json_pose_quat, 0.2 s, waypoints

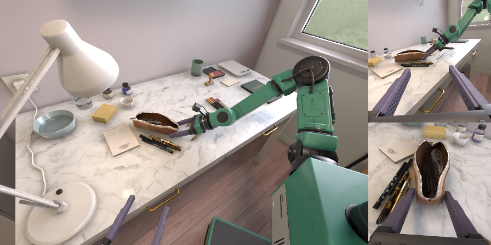R 520 -266 26, 82 9 -57, 11 -99 0, 61. L 447 76 106, 9 -99 -7, -100 -9 0, 80. Camera 341 197 539, 21 -70 -68, -93 -36 8
{"right": {"position": [0.520, -0.266, 0.026], "rotation": [0.027, -0.883, -0.049, -0.465], "gripper": 0.061}, "left": {"position": [0.447, 0.076, 0.106], "rotation": [0.461, 0.540, -0.493, 0.502], "gripper": 0.080}}

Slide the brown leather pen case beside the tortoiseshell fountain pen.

{"right": {"position": [0.520, -0.266, 0.043], "rotation": [0.027, -0.882, -0.048, -0.468], "gripper": 0.051}, "left": {"position": [0.446, 0.076, 0.107], "rotation": [0.461, 0.540, -0.494, 0.503]}}
